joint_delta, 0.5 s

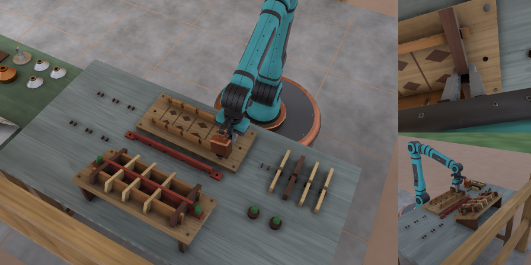R joints -20 -7 115 0 72 4, 541 177 65, 0 0 -100, -28 96 0, 16. Camera 1169 651 1175, -41 -42 -81, -71 70 0

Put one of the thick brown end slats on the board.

R500504512500485500485
